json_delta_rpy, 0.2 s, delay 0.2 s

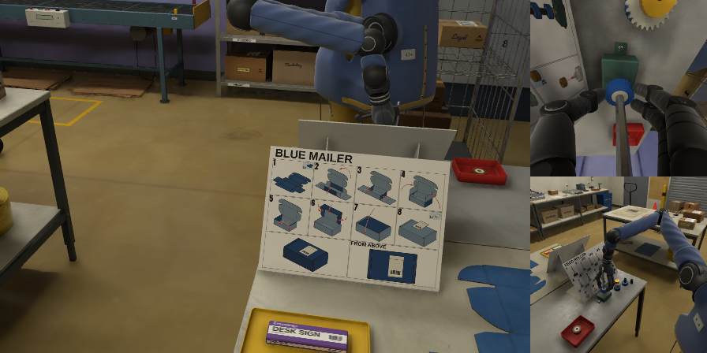R 515 -516 849, 17 26 -95, -73 68 5, 43, tips 0 -33 177, 15 32 178, -15 32 178. Base. Camera 1492 -1712 1529, -72 52 -47, 57 82 2

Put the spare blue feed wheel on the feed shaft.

{"arm": {"position": {"x": -5.1, "y": -3.6, "z": 0.7}, "grip": 0.35, "thumb": {"thumb_x": 0.0, "thumb_y": -4.5, "thumb_z": 0.0}, "index": {"index_x": 0.0, "index_y": 3.8, "index_z": 0.0}, "middle": {"middle_x": 0.0, "middle_y": 3.8, "middle_z": 0.0}}}
